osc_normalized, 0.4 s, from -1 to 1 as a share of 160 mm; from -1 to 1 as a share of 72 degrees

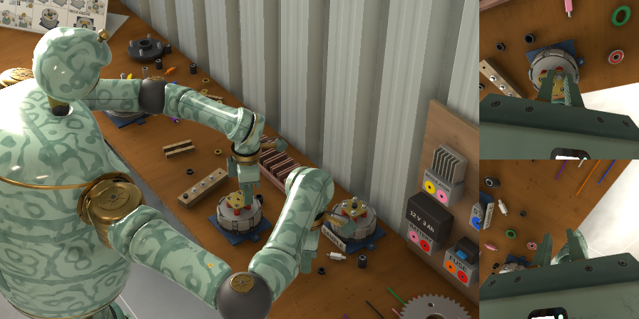R 401 -403 151, -1 0 -100, -71 -71 0, 26. L 448 -119 96, 0 1 -100, -47 -88 0, 20. Base. Camera -287 -1234 1363, 41 64 -65, 82 -57 -4

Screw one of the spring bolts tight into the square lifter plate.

[0.000, 0.000, 0.000, 0.000, 0.000, 0.000, 0.53, 0.001, -0.004, 0.002, 0.001, -0.001, 0.637, 0.64, 0.000, 0.000, 0.000]
